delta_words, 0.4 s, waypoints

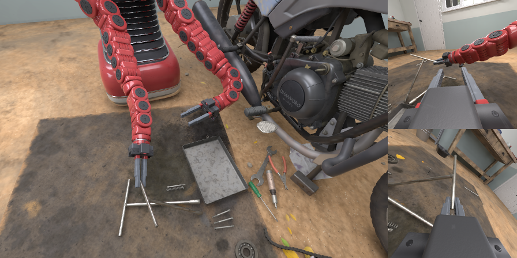R -156 618 266, 11 26 -96, -83 -51 -23, 9. L -3 562 523, -81 1 -58, -59 0 81, 45. Camera 794, 3 77 64, 100 -4 0

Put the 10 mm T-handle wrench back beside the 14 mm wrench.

R left 39 down 71 away 8 tipaway 17 cw 11 tipright 21 close 9 L right 0
